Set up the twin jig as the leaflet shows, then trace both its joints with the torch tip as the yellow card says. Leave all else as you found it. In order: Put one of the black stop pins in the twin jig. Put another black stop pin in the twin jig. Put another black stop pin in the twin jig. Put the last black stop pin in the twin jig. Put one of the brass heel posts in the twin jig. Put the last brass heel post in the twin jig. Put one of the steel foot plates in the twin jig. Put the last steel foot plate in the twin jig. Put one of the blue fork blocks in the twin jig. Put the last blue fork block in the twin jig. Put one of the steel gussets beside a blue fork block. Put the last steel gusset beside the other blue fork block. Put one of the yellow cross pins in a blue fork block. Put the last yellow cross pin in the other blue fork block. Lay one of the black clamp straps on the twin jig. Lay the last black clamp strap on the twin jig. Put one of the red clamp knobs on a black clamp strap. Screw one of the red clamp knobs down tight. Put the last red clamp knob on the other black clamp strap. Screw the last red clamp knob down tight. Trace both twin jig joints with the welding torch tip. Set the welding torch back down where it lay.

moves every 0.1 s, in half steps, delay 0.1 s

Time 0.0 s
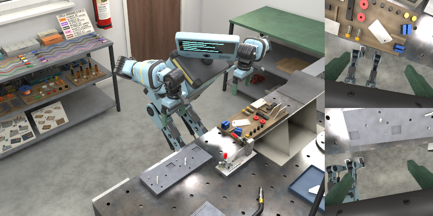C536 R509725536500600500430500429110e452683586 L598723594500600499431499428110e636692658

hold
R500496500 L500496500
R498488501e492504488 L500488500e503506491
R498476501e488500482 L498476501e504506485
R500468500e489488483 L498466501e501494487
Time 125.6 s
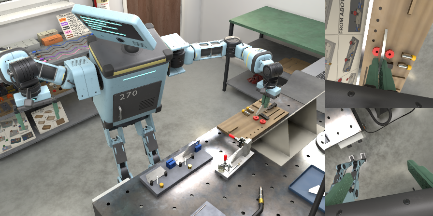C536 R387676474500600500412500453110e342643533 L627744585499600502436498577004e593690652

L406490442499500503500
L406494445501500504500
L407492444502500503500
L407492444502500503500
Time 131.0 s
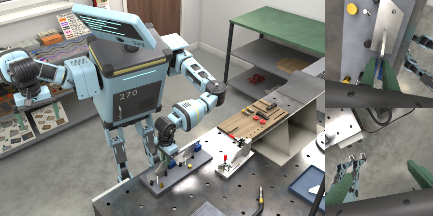C536 R387676473500600500412500453110e342642533 L500764506500600500436500577015e558702556

L515448512500494500500
L529448526500488500500e535468520
L550464546500482500500e556474537
L566478559500476500517
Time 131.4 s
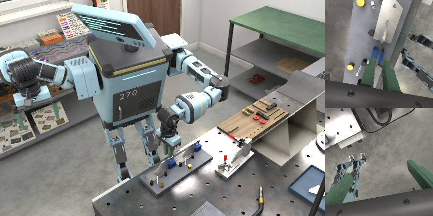C536 R387676473500600500412500453110e342642533 L504753510500600499431501573015e562697558

L576488570500472500500
L579486572500470500500
L581488574500472500500
L579490572502474499500
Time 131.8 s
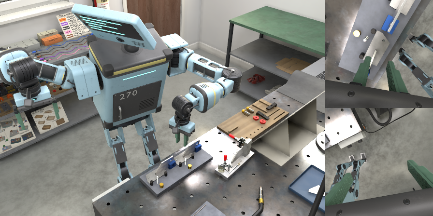C536 R387676473500600500412500453110e342642533 L521750526500600499418501557032e578695573

L579494572503472501500e558490594
L578498573501468502500e550490599
L578500573500468500500e544494605
L579502572502470499500e537498610
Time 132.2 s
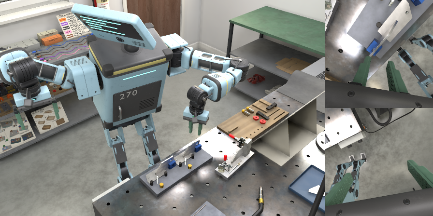C536 R387676473500600500412500453110e342642533 L538749542500600499407500537032e591693594

L581504574502470499500e529498615
L581504574502470499500e520494619
L581504574500470500500
L579504572500470500500
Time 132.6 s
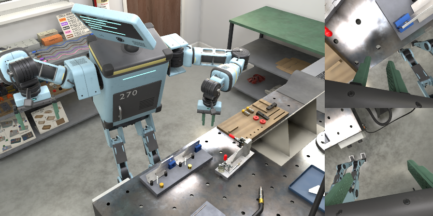C536 R387676474500600500412500453110e342642533 L555749559500600499401500515032e597692620

L579504572502470499500
L579502572502472499500
L578504573500470500500
L579504575500470500500
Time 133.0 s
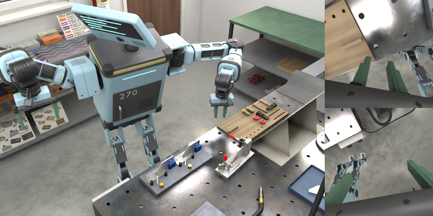C536 R387676473500600500412500453110e342642533 L575750577500600499401500489032e593690652

L579504572500468500500
L578508570502468499500
L578512570502470499500e465494567
L579514572500474500500e464498561
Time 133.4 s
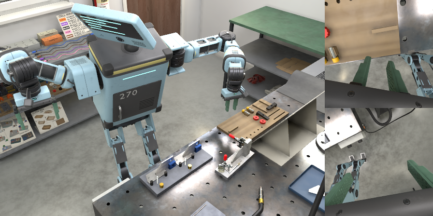C536 R387676474500600500412500453110e342642533 L589752591501600499405500469032e587688666

L579516572500474500500e467496551
L577518571500472500500e472494538
L577520571500470500500e475498534
L573520566502472499500
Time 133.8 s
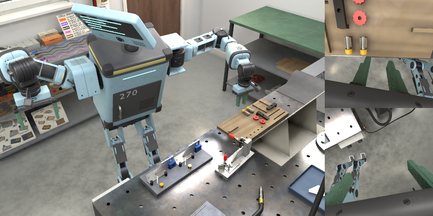C536 R387676474500600500412500453110e342642533 L606756608500600499414499449032e580687678

L561520555502476499500
L545524542499482498500
L526530524499490498500
L512532511
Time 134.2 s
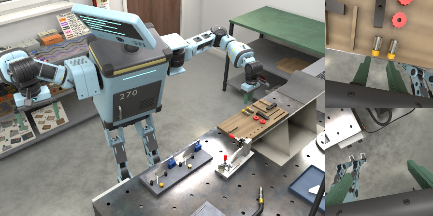C536 R387676474500600500412500453110e342642533 L618761619500600499423500436032e577687681

L504520502
hold
hold
L500500500
L500504500
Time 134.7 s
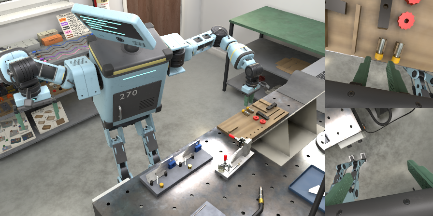C536 R387676474500600500412500453110e342642533 L619764620501600499423500436032e577687681

L500514500
L502526499
L502534499
L500534500
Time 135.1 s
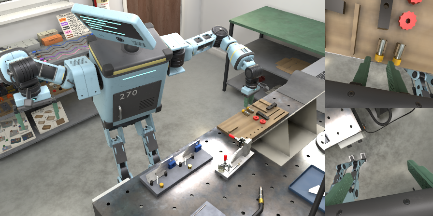C536 R387676474500600500412500453110e342642533 L619767620501600499423500436032e578687680

L500524500
L500514500
hold
hold
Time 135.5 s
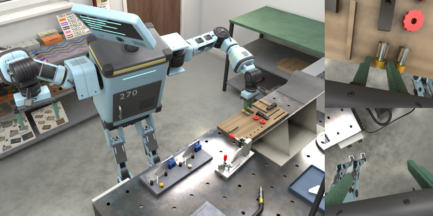C536 R387676473500600500412500453110e342642533 L619773620501600499423500436032e579687678

L500500500500500500468
hold
hold
hold
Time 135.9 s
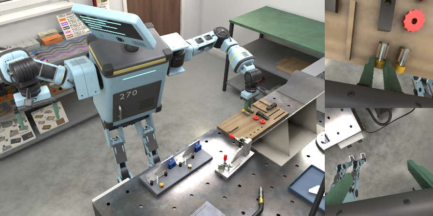C536 R387676473500600500412500453110e342642533 L619773620501600499423500436017e579687678

L500496500
L498480501
L496462498e491502511
L483452489e491504511
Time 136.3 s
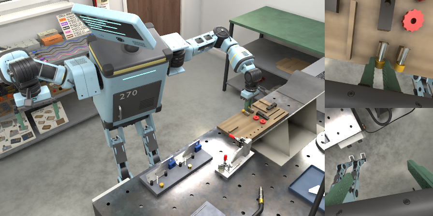C536 R387676473500600500412500453110e342642533 L619771620501600499423500436016e579687679

L468450478
L448460462
L428474447
L419482441
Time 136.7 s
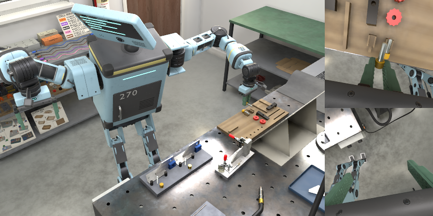C536 R387676474500600500412500453110e342642533 L612761615501600499423500436016e577687681

L418486442
L417488440
L417492440
L417498440
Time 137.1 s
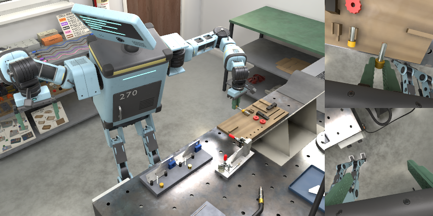C536 R387676474500600500412500453110e342642533 L595758601501600499423500436016e581687676

L417502437
L417502437
L417502440
L417502440
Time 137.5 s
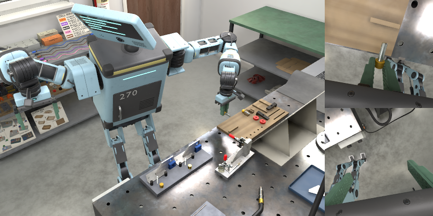C536 R387676473500600500412500453110e342642533 L577758587501600499423500436016e589690662

L417502440e530514398
L417504440
L417506440
L417512440
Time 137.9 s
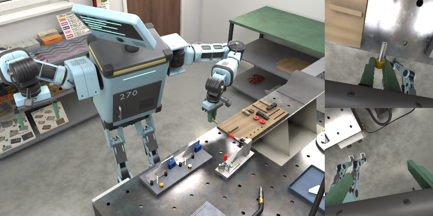C536 R387676474500600500412500453110e342642533 L558758574501600499423500436016e596693640

L418516439
L417520440e485522377
L421522442e475520384
L429528449
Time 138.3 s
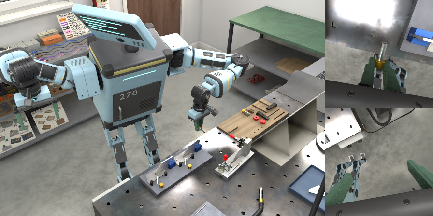C536 R387676473500600500412500453110e342642533 L540762560500600500424500436016e596699613

L441534458
L464536476
L487534492
L499520498
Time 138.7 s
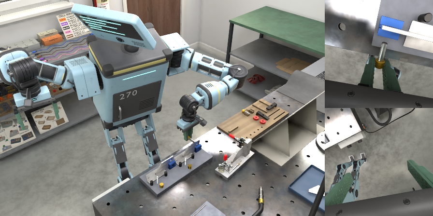C536 R387676473500600500412500453110e342642533 L528769551501600500423500436016e590705595

hold
hold
hold
L504500495
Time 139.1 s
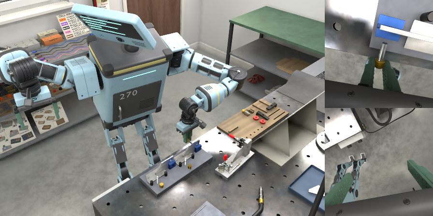C536 R387676474500600500412500453110e342642533 L528771551500600499423500436016e589706595

L509500489
L511500488
L509500489
L510500486
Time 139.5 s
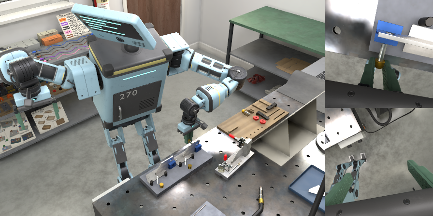C536 R387676473500600500412500453110e342642533 L529771549500600499423500436016e590706595

L513498484
L515498480
L517500479
L514500481
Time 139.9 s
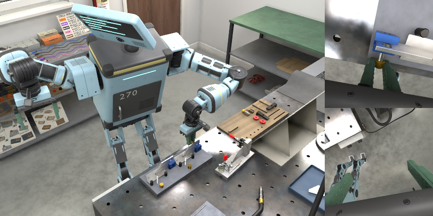C536 R387676474500600500412500453110e342642533 L532771546500600499423500436016e590705595

L510500486
hold
L502500499
hold
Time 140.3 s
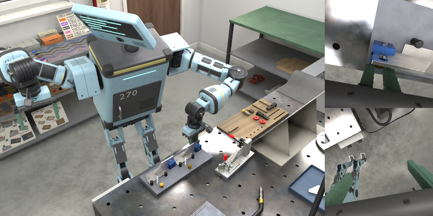C536 R387676473500600500412500453110e342642533 L534771543500600499423500436016e590705595

hold
L500500500500500500510
L500500500500500500509
hold
hold
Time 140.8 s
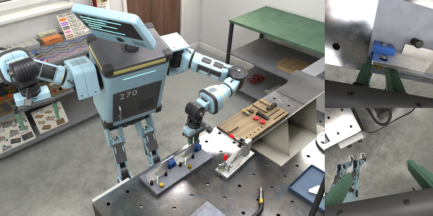C536 R387676473500600500412500453110e342642533 L534771543500600499423500436025e590705595

L500488500e501486497
L500468500
L501444502
L505428504
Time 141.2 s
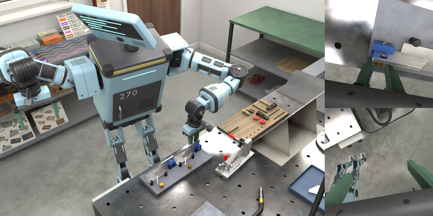C536 R387676473500600500412500453110e342642533 L534767543500600499423500436025e590701595

L521426517500500500507
L546442539
L566460559
L576474567
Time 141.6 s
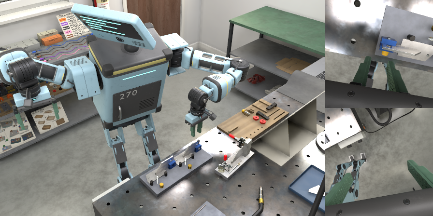C536 R387677473500600500412500453110e342642533 L539753547500600499423499436032e593695602

L581484571
L581490571
L579498572
L579502572
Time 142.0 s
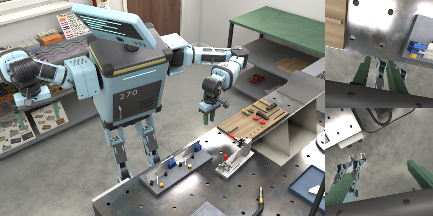C536 R387676474500600500412500453110e342642533 L557749563500600499423499436032e597692629

L582504573502500499500
L582506573
L582506573
L581506571
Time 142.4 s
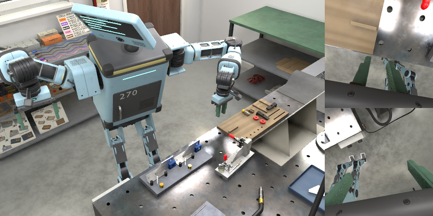C536 R387676474500600500412500453110e342642533 L574750579500600499423500436032e592690654

L581508571e464494579
L581514571e462498569
L581520571e464498558
L581524571
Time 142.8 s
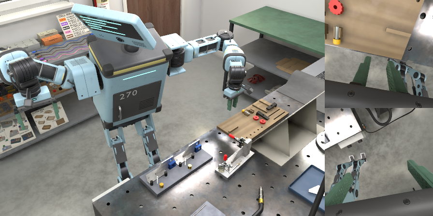C536 R387676473500600500412500453110e342642533 L592752595500600499423500436032e584688672

L575530565
L569534560
L552536545
L526538524
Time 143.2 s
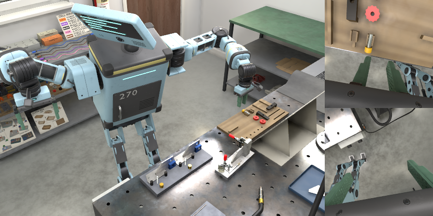C536 R387676474500600500412500453110e342642533 L608758610500600499423500436032e578687679

L507530507
L502514499
hold
hold
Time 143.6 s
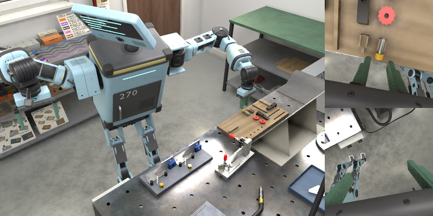C536 R387676473500600500412500453110e342642533 L612764613501600500423500436032e578687679

hold
L500514500500498500500
L500528500
L500534500500498500500
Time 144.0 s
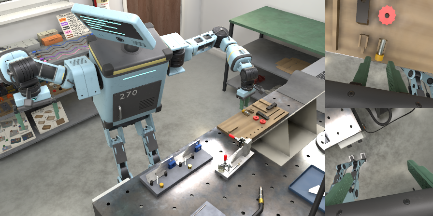C536 R387676474500600500412500453110e342642533 L612767614501600500424500435032e579687679

L500532500e504512495
L500522500e504508495
L500512500e502504496
Le502498496
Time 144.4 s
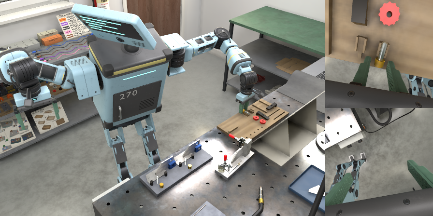C536 R387676474500600500412500453110e342642533 L612772613501600500424500435032e580688677

hold
hold
L500502500500500500468
hold
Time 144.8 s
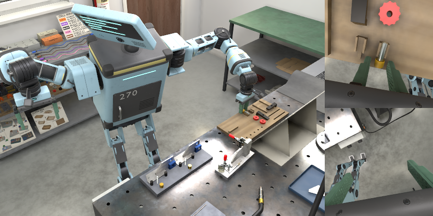C536 R387676473500600500412500453110e342642533 L612773614501600500424500435030e580688677

hold
hold
L500496500
L499480498
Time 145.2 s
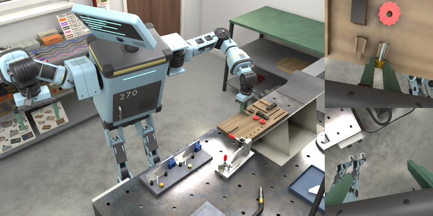C536 R387676473500600500412500453110e342642533 L612773614501600500424500435016e580688677

L492462496
L472458480
L448464462
L431472447
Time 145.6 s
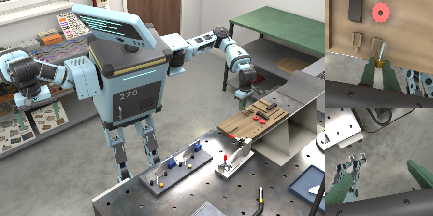C536 R387676474500600500412500453110e342642533 L607765610501600499424500435016e579687678

L419478441
L414482437
L416484439
L416486439
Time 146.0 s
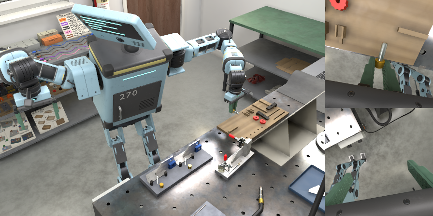C536 R387676473500600500412500453110e342642533 L590761597501600500424501435016e583688673

L414490437
L414496437
L416500436
L413500435e532514397
